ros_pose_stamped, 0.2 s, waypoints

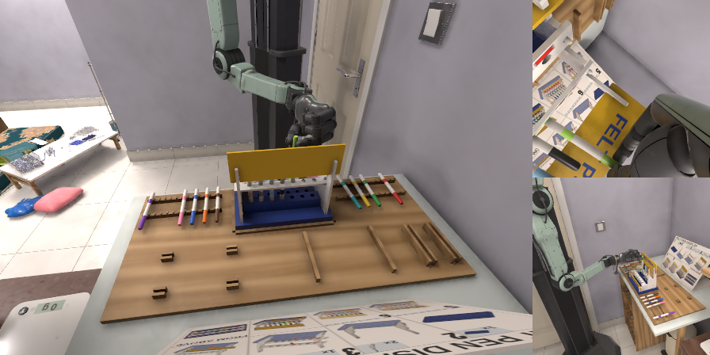R 161 541 221, 91 41 7, -42 91 8, 0, tips 19 45 149, 21 69 151, 8 53 78, -14 51 69. Base. Camera 453 913 489, -39 -68 -62, -86 51 -1
pose: {position: {x: 0.1612, y: 0.5412, z: 0.2206}, orientation: {x: -0.116, y: 0.674, z: 0.184, w: 0.706}}
gripper: {position: 0.0000}
thumb: {thumb_x: 0.0192, thumb_y: 0.0445, thumb_z: 0.1493}
index: {index_x: 0.0215, index_y: 0.0688, index_z: 0.1507}
middle: {middle_x: 0.0079, middle_y: 0.0534, middle_z: 0.0777}
ring: {ring_x: -0.0141, ring_y: 0.0511, ring_z: 0.0691}
base: {forward: 0.0000, left: 0.0000, turn_left: 0.000}

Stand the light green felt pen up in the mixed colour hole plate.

pose: {position: {x: 0.1612, y: 0.5413, z: 0.2064}, orientation: {x: -0.117, y: 0.674, z: 0.184, w: 0.706}}
thumb: {thumb_x: 0.0203, thumb_y: 0.0530, thumb_z: 0.1470}
index: {index_x: 0.0230, index_y: 0.0604, index_z: 0.1483}
middle: {middle_x: 0.0079, middle_y: 0.0533, middle_z: 0.0778}
ring: {ring_x: -0.0141, ring_y: 0.0511, ring_z: 0.0690}
